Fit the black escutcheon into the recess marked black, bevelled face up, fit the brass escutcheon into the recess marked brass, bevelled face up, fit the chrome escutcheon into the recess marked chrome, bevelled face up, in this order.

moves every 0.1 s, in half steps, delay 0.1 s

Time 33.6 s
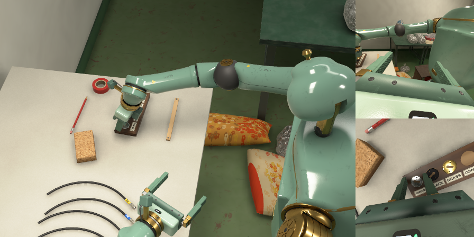C550 R449890568472595513542500591036e536823562 L504823462559508581581504441110e519847372

hold
hold
R502492501
R503478499500500500516
R509450496499498502500
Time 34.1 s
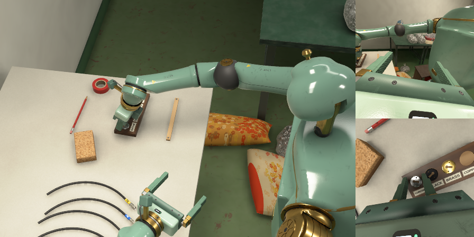C550 R449889568472595513542500591037e537822564 L504823462559508581581504441110e519847372

R523432493499494502511
R546424490501488503500
R563430484502484501507
R571436482501482503500
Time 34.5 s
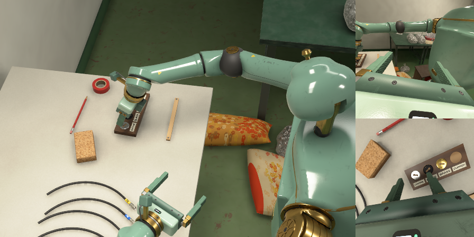C550 R454878567470595512538500592061e542818574 L504823462559508581581504441110e519847372

R567448481501482503500
R550462485500488500500
R532476489500492500500
R515486495
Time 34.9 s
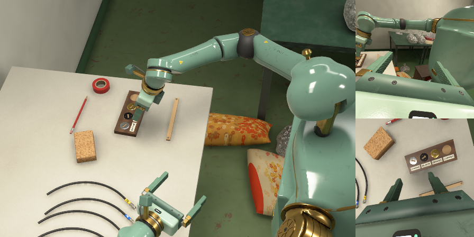C550 R468866563467594509527500596068e553812587 L504823462559508581581504441110e519847372

R505494499500498500503
hold
hold
hold
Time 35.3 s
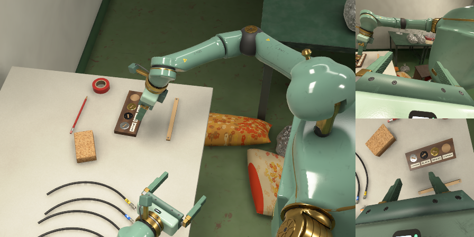C550 R469865562467594509526500597071e554812587 L504823462559508581581504441110e519847372

hold
hold
hold
hold
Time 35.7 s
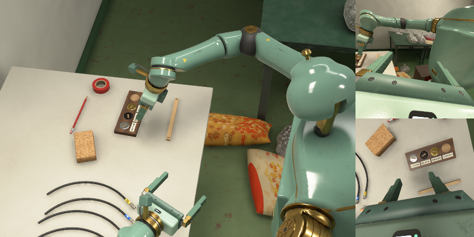C550 R469865562467594509526500597071e554812587 L504823462559508581581504441110e519847372

hold
hold
hold
hold
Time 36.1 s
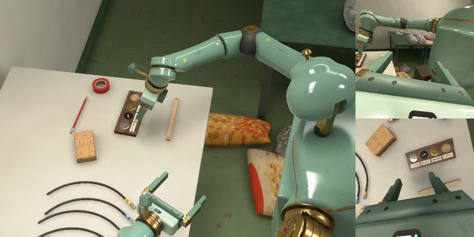C550 R469865562467594509526500597071e554812587 L504823462559508581581504441110e519847372

done
